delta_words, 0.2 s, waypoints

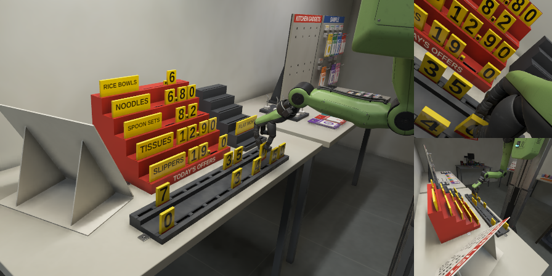R 222 432 1069, 5 100 3, -78 1 63, 3, tips 15 37 124, 24 54 126, 7 56 125, -10 40 63. Base. Camera 526, 2 36 93, 100 -7 0

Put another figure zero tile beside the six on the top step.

R left 32 up 27 away 25 tipaway 1 close 3t502515495i498492497m500494497r500500498 B500500500
